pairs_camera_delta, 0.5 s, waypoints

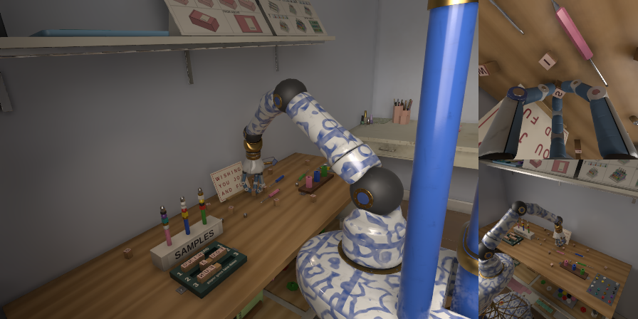R 63 126 1225, 4 91 41, -31 40 -86, 15, tips 0 -14 144, 15 6 145, -15 6 145. Base. Camera 546, -9 -94 -32

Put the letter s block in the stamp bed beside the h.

position x=-1 y=-8 z=-4 grip=-15 thumb thumb_x=+0 thumb_y=+4 thumb_z=-2 index index_x=-10 index_y=-2 index_z=-4 middle middle_x=+10 middle_y=-4 middle_z=-5 | base forward=+0 left=+0 turn_left=+0.0
